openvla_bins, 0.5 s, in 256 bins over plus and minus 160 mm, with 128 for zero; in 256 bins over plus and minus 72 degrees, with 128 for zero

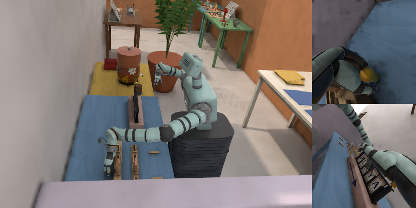R 0 -135 1991, -20 98 3, -16 0 -99, 0, tips 54 80 67, 19 68 88, 4 71 93. L -264 366 1366, -9 83 56, 3 -56 83, 41, tips 13 -12 105, 18 -67 105, 3 -66 105. Base. Camera 1113, 9 -83 -55

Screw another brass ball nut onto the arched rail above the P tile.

128 128 128 128 128 128 0 128 128 128 128 128 128 128 128 128 128 128 128 128 128 128 74 128 124 128 128 135 128 128 134 128 128 128 128
